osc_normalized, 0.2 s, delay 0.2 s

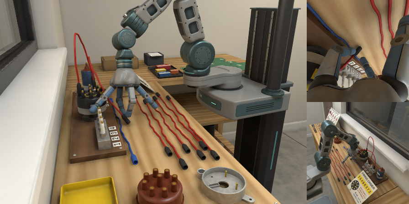R 553 100 906, 10 29 -95, -20 94 27, 24, tips 0 -22 158, 124 0 138, 0 22 157, -124 0 138. Base. Camera 755 963 1283, -32 -88 -36, -94 34 -2

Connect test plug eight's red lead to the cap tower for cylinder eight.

[0.008, -0.002, -0.023, 0.000, 0.000, 0.000, 0.70, 0.000, 0.000, 0.000, 0.000, 0.000, 0.000, 0.000, 0.000, 0.000, 0.000, 0.000, 0.000, 0.000, 0.000, 0.000]
